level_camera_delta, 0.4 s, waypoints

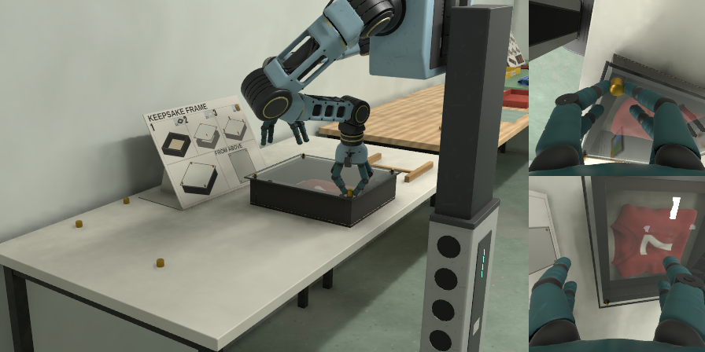R 61 474 1912, 13 99 -9, 81 -16 -56, 112, tips 18 -66 131, 19 66 131, -19 66 131, -19 -66 131. L 233 540 1647, 4 98 17, -97 0 25, 12, tips 17 14 131, 19 -14 132, -19 -26 131, -19 26 131. Base. Camera 1446, 0 30 96, 100 0 0

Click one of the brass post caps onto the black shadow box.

R500500500t500500500i500500500m500500501r500500500 L500504501500500500488t506498499i500501497m500500500r500500500 B500500500
